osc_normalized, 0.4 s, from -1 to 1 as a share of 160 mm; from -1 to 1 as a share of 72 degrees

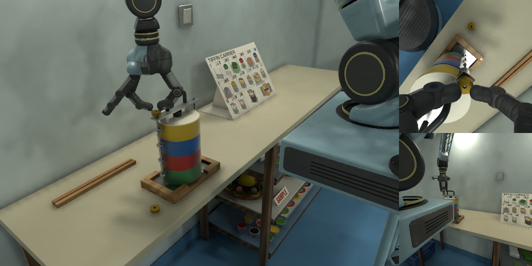R 543 237 272, -1 0 -100, 78 63 -1, 11, tips 0 -18 158, 30 124 158, 0 16 160, -30 123 158. Base. Camera -72 759 592, 59 -67 -45, -76 -64 -4

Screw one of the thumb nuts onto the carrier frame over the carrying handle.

[0.003, -0.006, -0.063, -0.002, 0.004, -0.128, 0.85, 0.000, 0.000, 0.000, 0.000, 0.017, -0.014, 0.000, 0.000, 0.000, 0.000, 0.000, 0.000, 0.000, 0.000, 0.000]
